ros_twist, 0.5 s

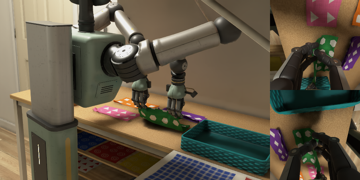R 402 -208 881, 9 1 -100, -98 -16 -9, 0, tips 0 -5 143, 23 0 144, 0 12 148, -23 2 145. L 366 -14 879, 10 2 -100, 98 15 10, 0, tips 0 6 144, 23 1 144, 0 -11 148, -23 1 144. Base. Camera -649 -1022 1373, 66 69 -28, 73 -69 3

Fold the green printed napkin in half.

right_twist: {linear: {x: -0.011, y: -0.001, z: -0.013}, angular: {x: 0.00, y: 0.00, z: 0.00}}
right_gripper: {position: 0.000}
right_thumb: {thumb_x: 0.000, thumb_y: 0.000, thumb_z: 0.000}
right_index: {index_x: 0.000, index_y: 0.000, index_z: 0.000}
right_middle: {middle_x: 0.000, middle_y: 0.000, middle_z: 0.000}
right_ring: {ring_x: 0.000, ring_y: 0.000, ring_z: 0.000}
left_twist: {linear: {x: -0.013, y: -0.001, z: -0.013}, angular: {x: 0.00, y: 0.00, z: 0.00}}
left_gripper: {position: 0.000}
left_thumb: {thumb_x: 0.000, thumb_y: 0.000, thumb_z: 0.000}
left_index: {index_x: 0.000, index_y: 0.000, index_z: 0.000}
left_middle: {middle_x: 0.000, middle_y: 0.000, middle_z: 0.000}
left_ring: {ring_x: 0.000, ring_y: 0.000, ring_z: 0.000}
cmd_vel: {linear: {x: 0.000, y: 0.000}, angular: {z: 0.000}}
